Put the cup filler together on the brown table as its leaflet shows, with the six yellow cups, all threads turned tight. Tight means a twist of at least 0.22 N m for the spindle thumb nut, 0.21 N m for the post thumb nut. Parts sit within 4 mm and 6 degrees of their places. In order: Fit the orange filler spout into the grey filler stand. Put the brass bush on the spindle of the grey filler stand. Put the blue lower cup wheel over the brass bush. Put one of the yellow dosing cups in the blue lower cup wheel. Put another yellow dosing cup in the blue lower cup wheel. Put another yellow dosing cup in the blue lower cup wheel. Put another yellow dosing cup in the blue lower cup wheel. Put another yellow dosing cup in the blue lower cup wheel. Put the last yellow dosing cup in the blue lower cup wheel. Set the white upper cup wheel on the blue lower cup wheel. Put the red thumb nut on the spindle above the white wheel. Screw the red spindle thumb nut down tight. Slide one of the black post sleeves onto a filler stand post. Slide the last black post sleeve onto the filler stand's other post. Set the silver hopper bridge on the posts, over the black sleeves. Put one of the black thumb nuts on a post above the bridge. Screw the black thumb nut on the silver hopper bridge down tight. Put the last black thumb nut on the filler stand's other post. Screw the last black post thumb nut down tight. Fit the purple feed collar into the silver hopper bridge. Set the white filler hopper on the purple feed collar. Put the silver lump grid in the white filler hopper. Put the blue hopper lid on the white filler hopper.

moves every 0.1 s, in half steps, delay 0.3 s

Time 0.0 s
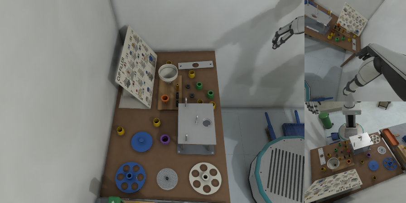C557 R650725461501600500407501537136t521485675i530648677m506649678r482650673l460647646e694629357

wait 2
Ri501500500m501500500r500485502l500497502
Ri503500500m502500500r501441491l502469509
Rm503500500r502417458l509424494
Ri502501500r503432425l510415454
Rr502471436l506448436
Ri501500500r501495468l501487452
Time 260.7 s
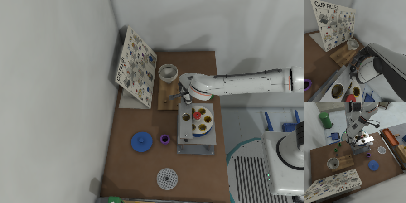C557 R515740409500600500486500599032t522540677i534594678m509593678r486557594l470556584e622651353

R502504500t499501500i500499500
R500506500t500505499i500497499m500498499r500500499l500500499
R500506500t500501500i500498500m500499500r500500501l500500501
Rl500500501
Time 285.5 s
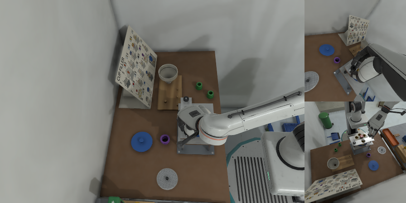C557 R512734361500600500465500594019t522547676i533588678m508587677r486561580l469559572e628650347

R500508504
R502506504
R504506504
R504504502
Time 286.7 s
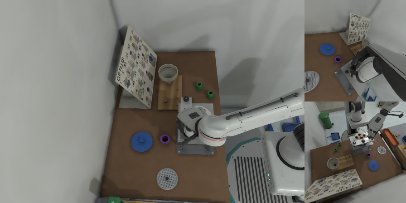C557 R512739362500600499465500594018t521547676i534588678m508586677r486561580l469559572e627650347

hold
hold
hold
hold
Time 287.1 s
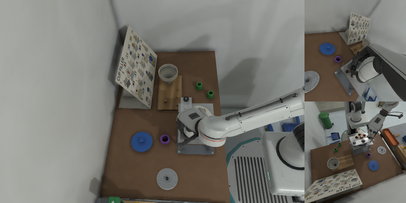C557 R512740362500600499465500594018t521547676i534587678m508586677r486561580l469559572e627650347

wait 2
Rt501509498i499495499
Rt501504499i499498499m500498499
Rt500499500i500501500m500501500
hold
Rt500498500i500501500m500502500
Rt500498500i500502500m500502500
R502498502t500497500i500504500m500503500
R502498502i500503500m500503500
Rm500503500r500499501l500499501
Rt501498500r501496504l499499504
Rr501496506l500498505
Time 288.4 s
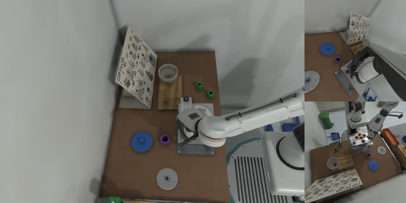C557 R512740362500600499465500594027t520543676i534592678m508591678r486561580l469559572e627650347

Rt501498501m501500500r500498508l502497505
Rl502498506
Ri499501500r499500503l501499506
Rt500499500r499500503l500501504
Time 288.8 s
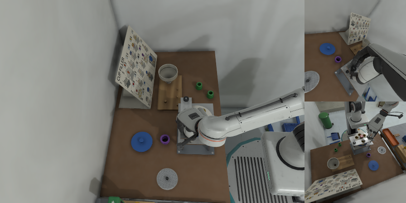C557 R511740362500600499465500594030t521541676i534593678m508593678r487557585l469557577e627650347

Rr500500503l500500502
Rr500500503l500500502
Rr500500503
R502500502
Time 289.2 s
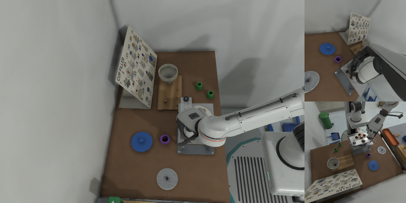C557 R512740362500600499465500594032t521540677i533593678m509593678r486557591l470556583e627650347

Rr500500501
hold
hold
R517498508502500498500
R531498515
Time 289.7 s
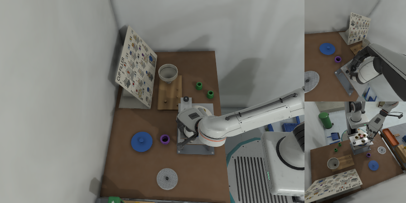C557 R512740362500600499465500594032t521539677i533594678m509593678r486557594l469555585e627650347

R524498524
R505498529
R479500512
R459500492
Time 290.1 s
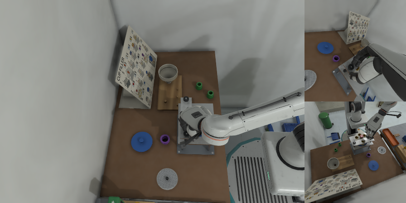C557 R515740364500600500465500594032t521539677i533594678m509593678r486557594l469555585e630649348

R449500485
R447500483t506504500
R471500465t506509499
R505500446
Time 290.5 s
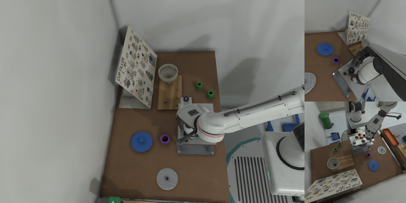C557 R510740365501600500465500594038t516533677i533594678m509593678r486557594l469555585e627650347

R537498468t500501500
R558498506t499499500
R570500523
R566500527m498490497
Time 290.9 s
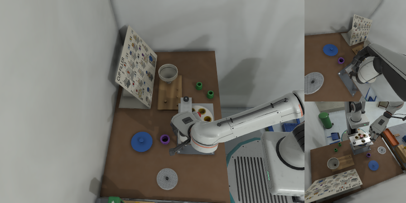C557 R506740357501600501465499594032t523541676i533594678m510595678r486557594l469555585e620651346

R528500537i499492499m499495499
R488500545i499490498m500499500
R459500524i500497499m500501500
R452500497i500501500m500502500
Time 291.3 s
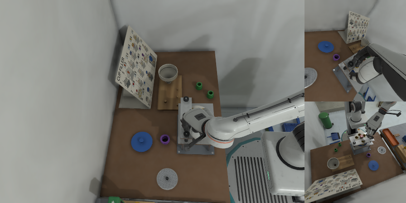C557 R518740362500600500465500594034t522540677i534598679m509592677r486557594l469555585e632649348

R449500487
R449500483
R473500465t506509499
R505498448
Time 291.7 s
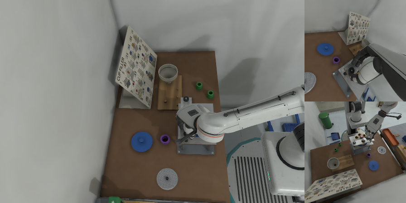C557 R510740365501600500465501594038t516534677i534593678m509593677r486557594l469555585e627650347

R535496467t500501500
R558498504t499499500
R572500523m499494499
R566500527m499489498
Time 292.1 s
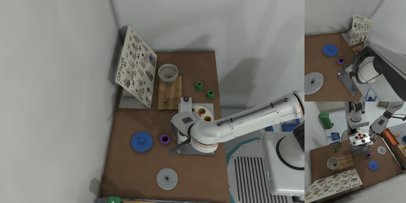C557 R506740357501600501465499594032t523541676i534593678m509596678r486557594l469555585e620651346

R528502537i498492499m500495499
R488500545i498490498m501500500
R461500526i499496499m500502500
R452500497i500501500
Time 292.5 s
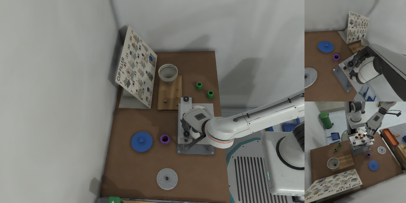C557 R518740362500600500465500594034t522540676i534598679m509592678r486557594l469555585e632649348

R449500487
R449500485
R471500465t506508499
R503500446t503506499
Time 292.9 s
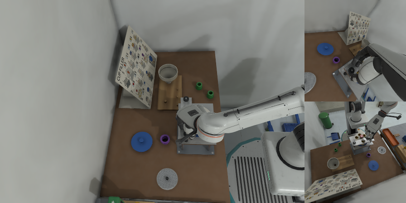C557 R510740365501600500465501594037t517534677i533592678m509593678r486557594l469555585e626650347

R537498468t500501500
R558498506
R572500523m499494499
R566500527m499490498
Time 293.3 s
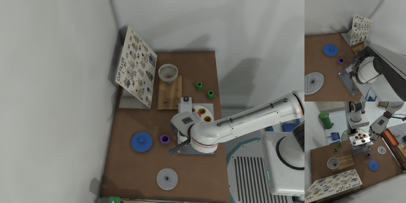C557 R506740357501600501465499594032t523541676i533593678m509595678r486557594l469555585e620651345

R530500537i498492499m500495499
R486500545i499490498m500499500
R459500526i500497499m500501500
R452500497i500501500
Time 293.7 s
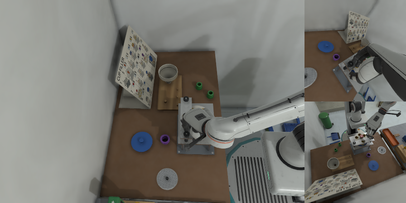C557 R519740362500600500465500594034t522540676i534598679m509592678r486557594l469555585e632649348

R449498485
R447500483
R471500465t506508499
R505500448
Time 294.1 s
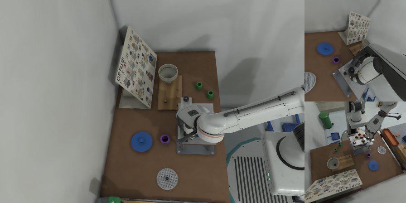C557 R510740365501600500465501594037t516534677i533593678m509593678r486557594l469555585e627650347

R537496470t500501500
R558498504t499499500
R570500523
R566500527t499499500m499490497
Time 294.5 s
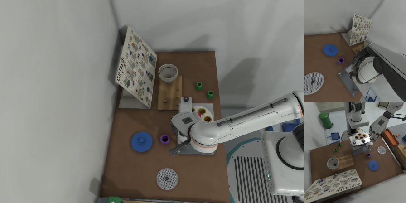C557 R506740357501600501465499594032t523541676i533593678m509595678r486557594l469555585e620651345

R530500537i499492498m500495498
R488500545i499490498m500499500
R459500526i500497500m500501501
R452500499i500500501
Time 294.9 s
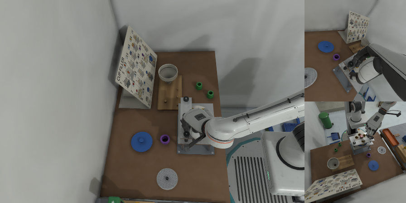C557 R517740361500600501465499593036t522540676i535601679m509593678r486557594l469555585e632649348

R449500485i500501500
R449500483t506505500i500501500
R471500465t506509499
R503500448
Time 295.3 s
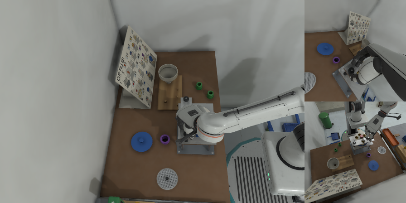C557 R510740365501600500465501594037t516534677i534592678m509593678r486557594l469555585e626650347

R537498468t500501500
R560498504t499499500
R572500523
R566500527m499490497
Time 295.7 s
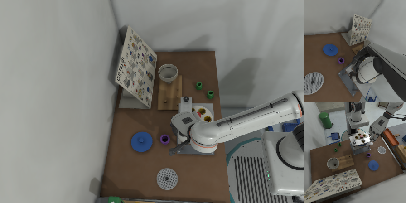C557 R506741357501600501465499594031t522541676i534593678m509595679r486557594l469555585e620651345

R528500537
R491500545i498490498m500499500
R483500534i499497499m500501500
Ri499500500
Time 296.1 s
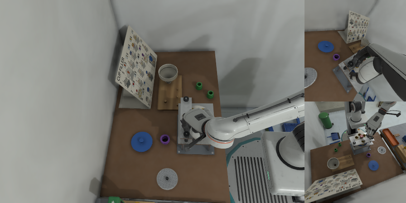C557 R518741362500600500465500594033t521540676i535598679m509592678r486557594l469555585e632649348

R502498502i500501500
hold
R498498500i501501500
R479498492
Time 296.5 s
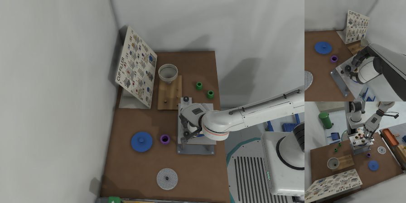C557 R516741367501600500465500594031t521540676i533592678m509593678r486557594l469555585e631649348

R459500486
R447500485t501500500
R447500483t506504500
R471500465t507509499
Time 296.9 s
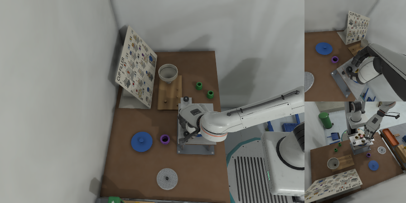C557 R513740366501600500465500594033t518538676i534593678m509593678r486557594l469555585e629650348

R505498448
R537496468t500501500
R558498504t499499500
R570500523t498499500
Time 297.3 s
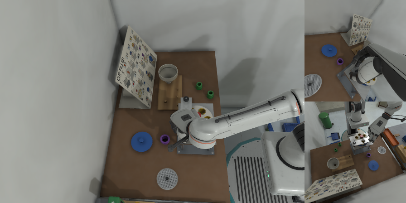C557 R505741360501600500465500594031t523540676i534593678m509593678r486557594l469555585e620651346

R566500527t499499500m499489497
R530500539i498492499
R488500545i498490498m500499500
R459500524m500502500
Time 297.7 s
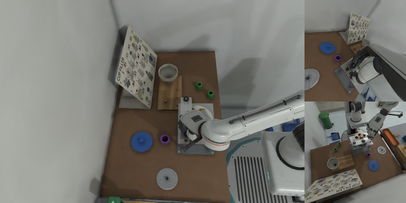C557 R516740360499600501464499593037t522540676i536602679m509594678r486557594l469555585e629650347

R452500497i500501500m500502501
R449500487
R449500485
R471500465t506509499
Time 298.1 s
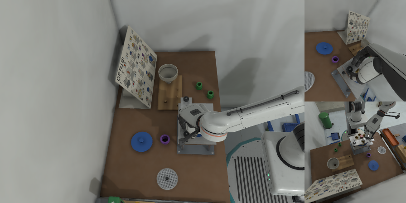C557 R513741366501600500465501594033t518538677i534591677m509593677r486557594l469555585e629650348

R503498446
R537496470t500501500
R558498506
R572500523t499499500
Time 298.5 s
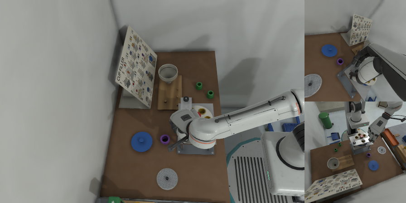C557 R505741360501600500465500594032t522540676i534593678m509593678r486557594l469555585e619651346

R566500527m499490497
R530500537i498493499
R488500545i498490498m500499499
R461500526i499497499m500501500
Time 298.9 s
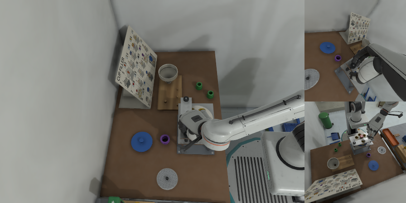C557 R516740360499600501464499593036t522540676i536602679m509595678r486557594l469555585e629650347

R452500497
R447500485i500501501
R449500483
R473500465t506508499
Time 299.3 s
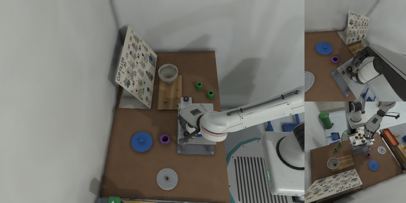C557 R513741366501600500465501594033t518538676i533592677m509593677r486557594l469555585e629650348

R505498448t502505500
R535496469t500501500
R558498506t499499500
R572500523
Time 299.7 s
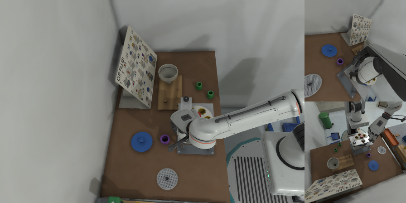C557 R505741361501600500465500594032t522539676i533593678m509593677r486557594l469555585e620651346

R566500525m499490498
R530500537m500495499
R488500545i499490497m500499500
R459500526i500497499m500501500
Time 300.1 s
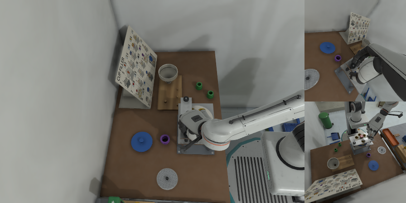C557 R516740360499600501464499593036t522540676i535601680m509594678r486557594l469555585e629650347

R452500497i500501500m500502500
R449500485
R449500485
R468500479t508509499
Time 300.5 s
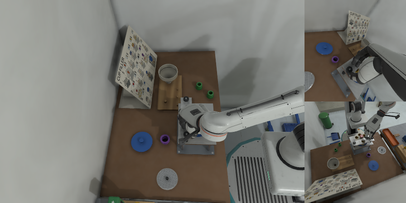C557 R513741366501600500465501594033t517538676i534592677m509592678r486557594l469555585e629650348

R501500472
R532496485t500501500
R548498507t499501500i500498500m500498500
R535500512t499500500i500499500m500499500l501500499
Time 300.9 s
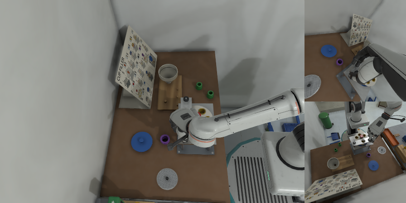C557 R505741362501600500465500594032t522540676i533593678m509594678r486557594l469555585e619651346

R514504505t500505499i500497499m500498499r500501497l501500497
R502504500t499499500i501500500m500501500r499500500l501500500
Rt500502500i500499500m500499500r500500499l500500499
Rt500504499i500498500m500498500r500500496l500500497
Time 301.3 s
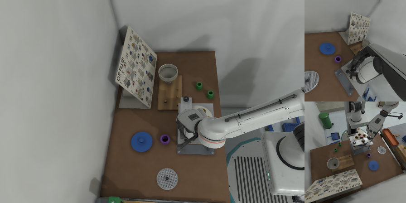C557 R512741362500600500465500594029t522541676i533592678m509592677r486557594l470555585e626650347

Rl501501496
Rt500506498i499497499m500497499r500500496l501501496
R502500500t500503500r500501496l501501497
R502498500t500504500i500497500r500501496l500501497
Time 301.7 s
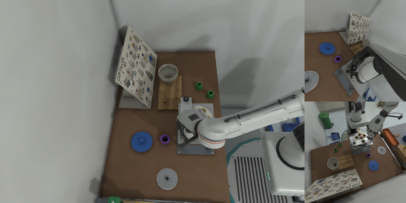C557 R512741362500600500465500594024t522545675i534590678m509591677r486557590l470556581e626650347

Ri500497500m500498500l500501497
R502498502500502500500t500506498i500495499m500496499r499501498l500500499
R502498502500512500500t500508498i499494499m500495499r499501500
R502498500500524500500t500509498m500495499r500501499
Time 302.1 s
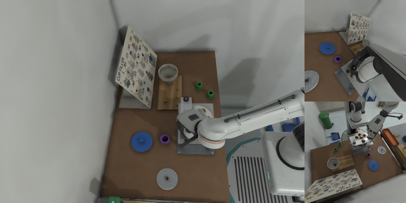C557 R512741361500600500465500594021t522547676i533589678m509590677r486558585l470557577e626650347

R500500500500530500500t501510498i499494499l500501499
R500500500500530500500t502512497i499493498m500494498r500501498
R502500500500530498500t503513496i499492497m500492497
R502500500500530498500t504514496i499492498m500491497
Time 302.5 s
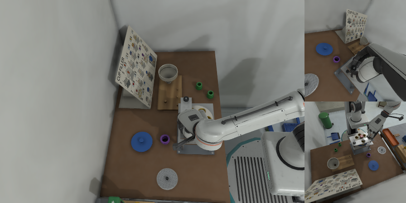C557 R512741361500600500474500596019t521548675i534588678m509588677r486559584l469557577e624650346

R502500502500530500500t504515496m499491497
R502500502500530500500t504516496i498491498m499490497
R502500500498530498500t505517494i498491497l501500499
R502500500498530498500t505519494r500501499
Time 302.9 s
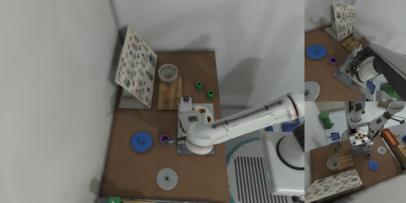C557 R511741361500600501499499600018t520548676i534587678m509588677r486559583l469558575e616652345

R502502500500530500500t506519494i498490497m500489496
R502500502500530500500
R504500502500530498500t507521493i497489496m499488495r499501498l500501499
R502502500500528498500
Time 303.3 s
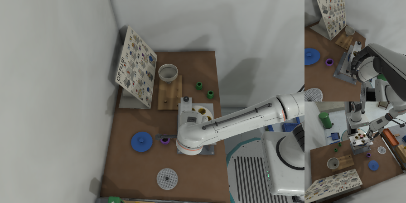C557 R511741361500600500519500598017t520549676i534587678m509588678r486560582l469558575e609654344

R502502500498518500500t507523492i497489496m499487495l500500499
R504500500
hold
Rt509523492r500501499l500500499
